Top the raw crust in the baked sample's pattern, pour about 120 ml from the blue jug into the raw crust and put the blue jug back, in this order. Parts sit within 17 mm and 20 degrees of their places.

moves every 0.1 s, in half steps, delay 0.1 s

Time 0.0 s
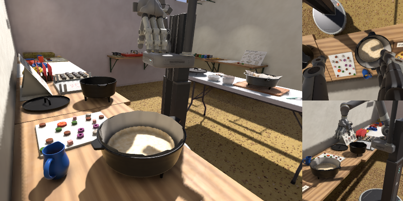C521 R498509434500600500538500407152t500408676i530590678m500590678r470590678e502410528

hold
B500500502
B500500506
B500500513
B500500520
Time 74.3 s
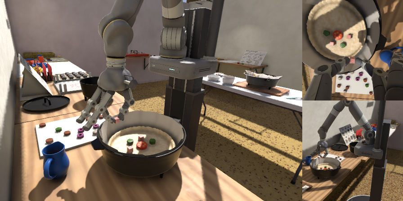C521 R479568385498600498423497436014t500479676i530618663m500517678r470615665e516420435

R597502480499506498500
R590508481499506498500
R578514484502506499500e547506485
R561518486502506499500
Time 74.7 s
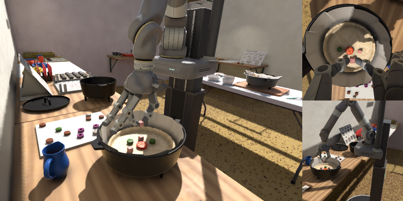C521 R499569381498600498420497440014t500479676i530618663m500517678r470615665e527420433

R543516490499504498500
R523510496
R509506500500500500500
hold
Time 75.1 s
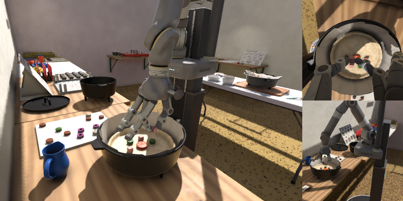C521 R507572380498600499419497442014t500479676i530618663m500517678r470615665e530421431

R502500499
R500500500
hold
R500504500
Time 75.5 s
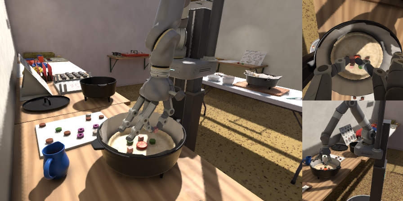C521 R508573379498600499419497442014t500479676i530618663m500517678r470615665e530421431

R500530500
R497560499500502500500
R497576499
R500576500
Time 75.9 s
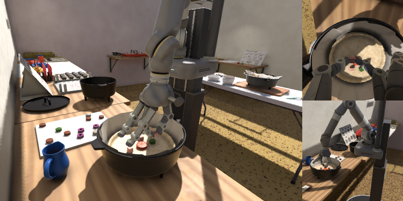C521 R508579379498600499419497442014t500479676i530618663m500517678r470615665e529425426

R501556502
R500534500
R500516500
hold
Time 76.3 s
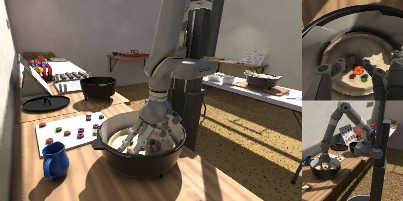C521 R508593379498600499418498442014t500480676i530618663m500517678r470615665e526434417

hold
hold
Rt500501500i500502498m500498499r500505496
Ri500501499m500499500r500502499
Rt500499500i500501500m500501500r500501500
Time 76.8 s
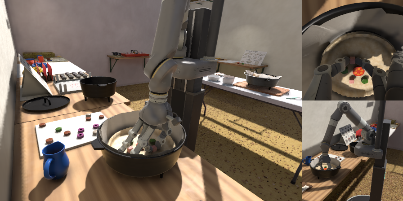C521 R508593379498600499418497442014t500479676i530617663m500517678r470615665e526433417

Rt500498500m500502500
Rt500496500m500504500r500499501
Rt500496500i500501499m500504500
Ri500499501
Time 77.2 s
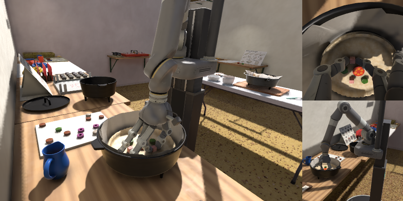C521 R508593379498600499418497442019t500477676i530617663m500520678r470615665e526433417

Ri500498502
R500498500t500498500
R499482503i500501499
R497462504t500500499i500504497m500501500r500503497
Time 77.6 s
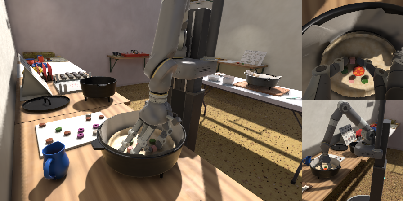C521 R508593379498600499418497442024t500475676i530616664m500522678r470615665e526433417

R497436506t500501500i500506495r500506495
R493420513i500505495r500508494
R477418529500504500500i500505495r500507494
R461426545500506500500i500504496
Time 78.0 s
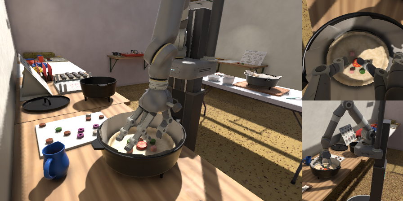C521 R506577381498600498418497443024t500475676i530620661m500523678r470622660e528421431

R443450562502508499500i500504496r500502498
R433476572502508499500i500503498r500504497
R427492575502508499500
R426498576502508499500r500503498
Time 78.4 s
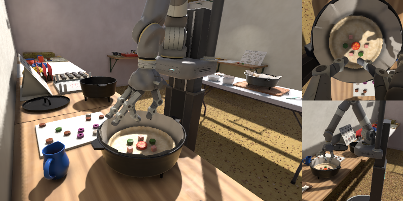C521 R495568393498600498415497447024t500475676i530624657m500523678r470622659e523416440

R427500578502508499500
R428504577501508502500
R427510575501506502500
R430518576502508499500
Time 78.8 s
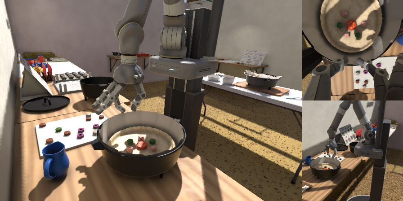C521 R479568410498600498412497452024t500475676i530625657m500523678r470625657e514413447

R429528574502508499500
R432540570501508502500
R436550566501508502500
R443558562500508500500
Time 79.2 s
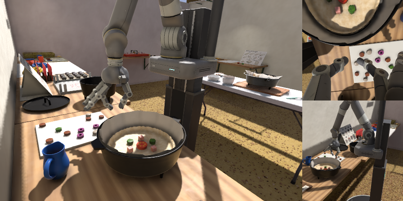C521 R462576428498600499409498458024t500475676i530625657m500523678r470624658e497418449

R450562553500506500500
R459560546501506502500
R470548533
R481536520498504501500
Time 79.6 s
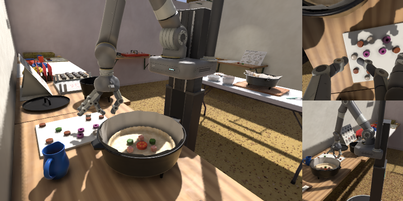C521 R452588438499600500408499462024t500475676i530625657m500523678r470624658e483425450

R489522513
R494510506
R498504501501500502500
hold
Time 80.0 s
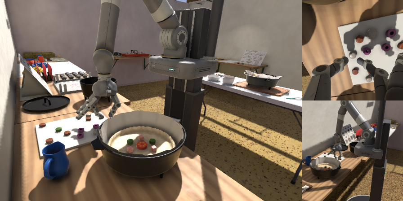C521 R449593442499600499407498463024t500475676i530625657m500523678r470624658e476429451

hold
hold
R499514498t500495500m500504500
R500528496
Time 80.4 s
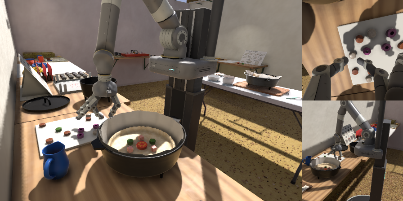C521 R449594442498600499407498463024t500475676i530625657m500523678r470624658e476429451

R501532497m500504500
R502526499
R501518502
R498512501
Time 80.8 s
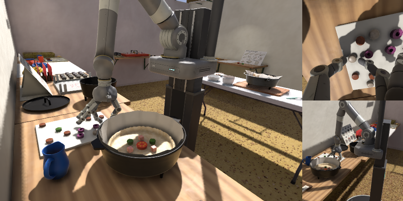C521 R449600441498600499407498463033t500471676i530625657m500527678r470624658e471435449

R500508500
hold
hold
Rt500505500m500494500
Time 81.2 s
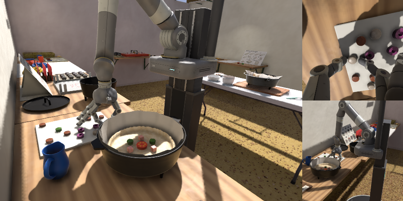C521 R449601441498600499407498464033t500471676i530625657m500527678r470624658e470436449

hold
Rm500494500
Rt500505500m500494500
Rt500505500m500494500
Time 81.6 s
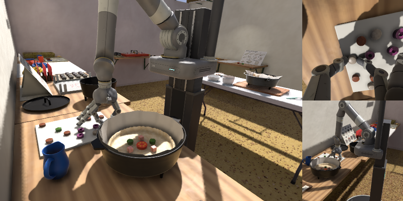C521 R449601441498600499407498464024t500475676i530625657m500522679r470624658e470436449

Rt500501500m500498499
Ri500498501m500497498r500499501
Rt500501499i500497502r500498501
R500500500i500498502r500498502
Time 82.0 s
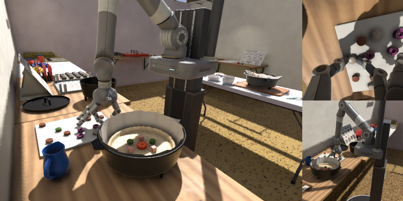C521 R449601441498600499407498464022t500475676i530623658m500520678r470624658e470436449

Ri500496503r500498501
R500492500r500496503
R500480500m500498500r500498502
R504464495
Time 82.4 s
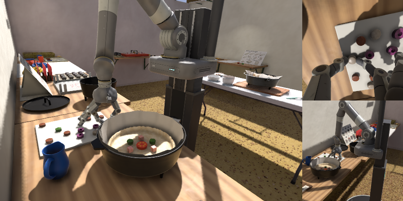C521 R449600441498600499407498464021t500475676i530619662m500520678r470616664e470435449

R510444490500498500500
R524432477500496500500
R541426459500494500500
R555428446502494499500
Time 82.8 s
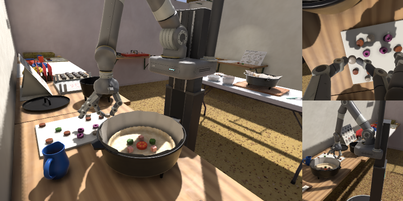C521 R454585436498600499408497461022t500475676i530618662m500520679r470620661e486423449

R561432441502494499500
R563440437500492500500
R566446433500492500500
R569456431502492499500
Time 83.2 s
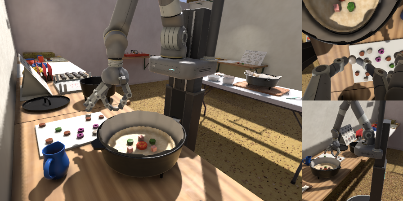C521 R466573424498600499410497457022t500475676i530618662m500520679r470620661e503416449

R572466428502492499500
R573476425500492500500
R574484424499492498500
R576490423499492498500
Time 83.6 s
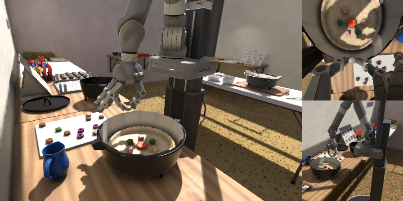C521 R485565406498600499413497451022t500475676i530618662m500520679r470620661e519412447

R577498425500492500500e543508471
R578502422500494500500e543512467
R578504422499494498500e536514466
R570510429497492499500
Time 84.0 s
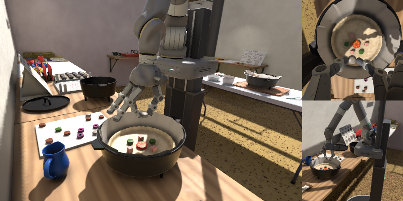C521 R500565391497600499415497447022t500475676i530618662m500520679r470620661e526414442

R563520437497492499500
R551526448
R535528464500496500500
R521522479
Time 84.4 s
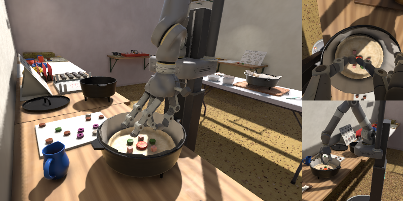C521 R513570378498600499418497443022t500475676i530618662m500520679r470620661e533419433

R509512491
R503504496497500499500
R502502499
hold
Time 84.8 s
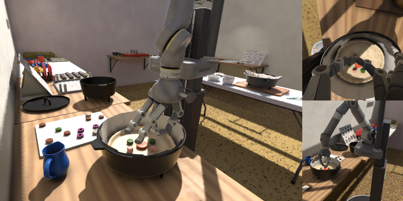C521 R515573376498600498418497442022t500475676i530618662m500520679r470620661e534422430

hold
hold
R498530501
R498562501
R497578499
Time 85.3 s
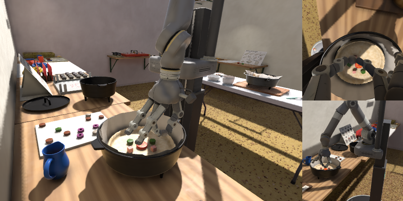C521 R515577376498600498418497442022t500475676i530618662m500520679r470620661e533426425

R497574499
R499556503
R501536502
R500516500
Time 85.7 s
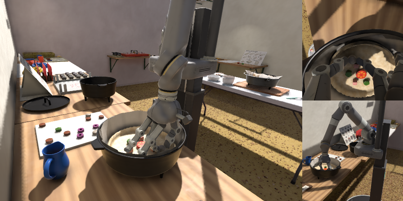C521 R515591376498600499418497442022t500475676i530618662m500520679r470620661e531434417

R500504500
hold
hold
Rt500501500i500500501m500498499
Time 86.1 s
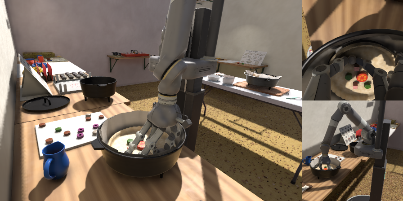C521 R515593376498600498418497442022t500475676i530618662m500520679r470620661e531434416

Rm500499500
Rt500499500i500499500m500501500r500501500
Rt500498500i500501498m500503500
Rt500496500m500504500
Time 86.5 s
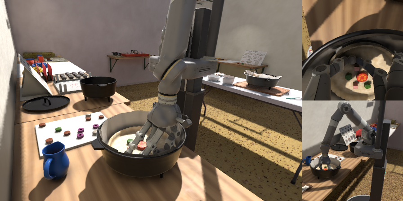C521 R515593376498600498418497442024t500474676i530616664m500522679r470620661e531434416

Rt500495500i500503497m500505500
Rt500495500i500507494m500505500r500502498
Ri500508493r500503497
Ri500509493r500504497
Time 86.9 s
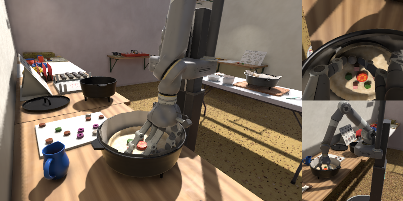C521 R515593376498600498418497442033t500470676i530616664m500526679r470621660e531434416

Ri500509492
R500496500i500505496
R498482501t500501500i500503497
R497462504t500502500
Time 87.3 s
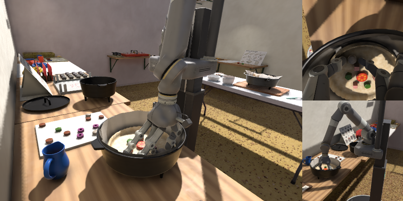C521 R515591376498600498418497442035t500469676i530624658m500527679r470624657e531433417

R495436507
R490418510500502500500t500501500r500500499
R472416523500510500500
R452428541502516499500r500501499
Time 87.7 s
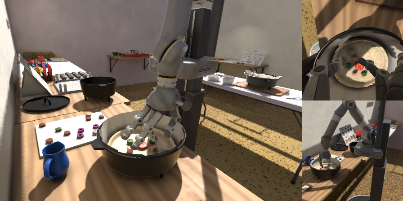C521 R513577378498600497417497444034t500470676i530625657m500528679r470623658e532425426

R431452552502518499500
R418476562502520499500
R415492566502520499500
R414498567503520501500
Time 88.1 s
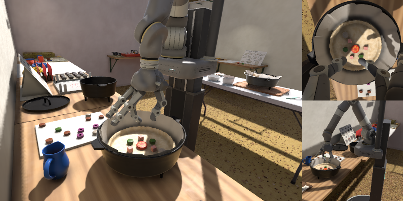C521 R497568390498600498410497456034t500470676i530625657m500528679r470625656e527417438

R414500564503520501500
R415502566500520500500
R413502565500518500500
R414504567500518500500
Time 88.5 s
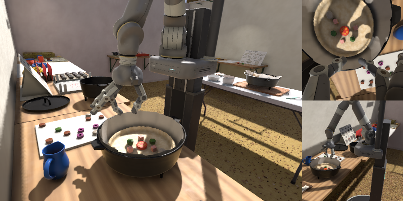C521 R476568406498600499404498472034t500470676i530625657m500528679r470625657e515415443

R417512565501520502500
R420524561503520501500
R426544555502520499500
R433562549500518500500
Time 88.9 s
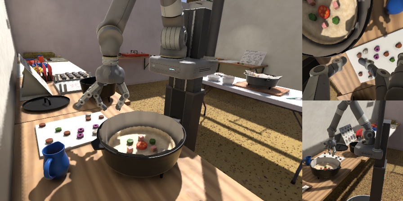C521 R458574420499600500401499487034t500470676i530625657m500528679r470625657e502419443

R452574536499516503500
R472576523499516503500
R487562510501512502500
R496546505500508500500
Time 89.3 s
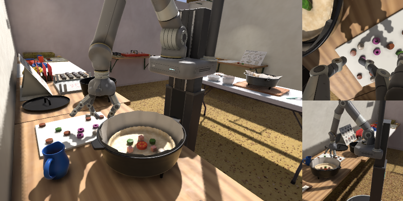C521 R450588425499600500400499497034t500470676i530625657m500528679r470625657e490427439

R500528500498506501500
R498512501
R500502500
hold
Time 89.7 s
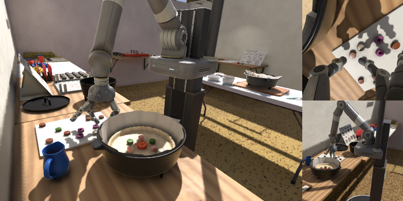C521 R450593426498600500400498501034t500470676i530625657m500528679r470625657e484432437

hold
R500500500
R500504500
R499526498
R497546499501500497500
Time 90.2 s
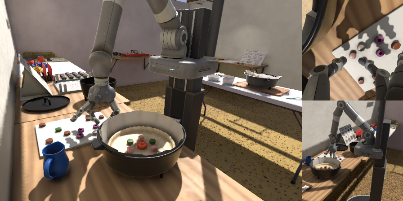C521 R450596425498600500400498501034t500470676i530625657m500528679r470625657e482433436

R498542501
R500524500
hold
hold
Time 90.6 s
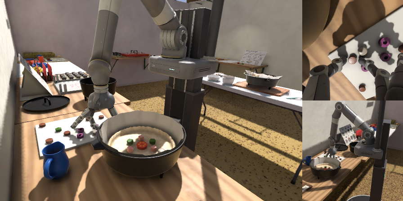C521 R450601425499600500400499501034t500471676i530625657m500528678r470625657e478438435

hold
Rt500504500m500495500
Rt500505500m500494500
hold
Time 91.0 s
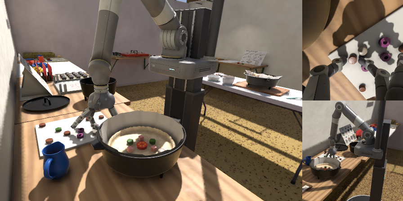C521 R450601425499600500400499501031t500472676i530625657m500526678r470625657e478438435

Rt500505500m500494500
Rt500505500m500494500
Rt500505500m500494500
Rt500501500i500498501m500498499r500498501
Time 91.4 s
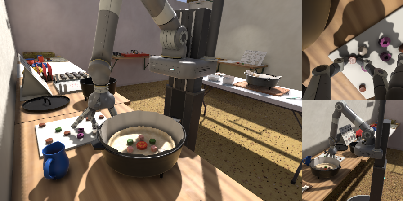C521 R450601425500600500400500501022t500476676i530625657m500521679r470625657e478438435

R500504500i500497503r500497503
Rt500500499i500497503r500497503
R500502500i500497503r500497503
R500498500r500498501
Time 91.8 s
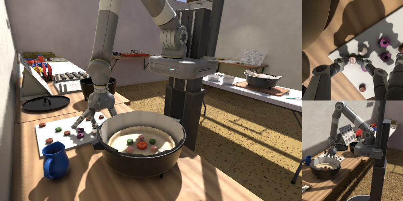C521 R450602425500600500400500501022t500476676i530622659m500521678r470622659e478438435

R500488500
R502474499i500499501r500499501
R505454497
R509436491
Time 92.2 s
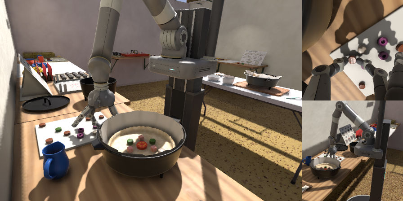C521 R450598425499600500400499501022t500475676i530621661m500521678r470621660e480436436

R520420482500498500500i500501499
R530414472500496500500r500501499
R540416461501496502500
R547424453503496501500i500499500
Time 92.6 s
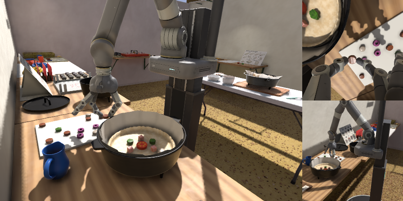C521 R455580420499600499400499499022t500475676i530621660m500521678r470620661e495424439

R557438443502494499500i500498501r500499500
R565454436i500499501
R570470433500496500500r500499501e564490492
R571482430500496500500
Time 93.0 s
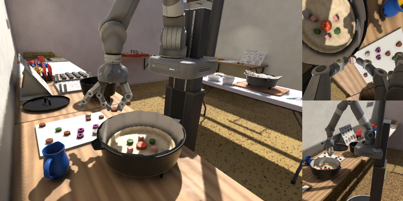C521 R470567406498600500400498495022t500475676i530620661m500521678r470620661e516416441

R574488427500496500500
R574494427500496500500
R573498429500494500500
R573500429
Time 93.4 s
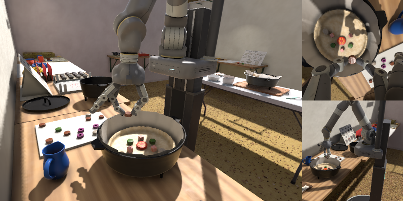C521 R486565390498600500400498492022t500475676i530620661m500521678r470620661e526417436

R573502429500496500500
R573506429500496500500
R566516438500496500500
R558526447498496501500
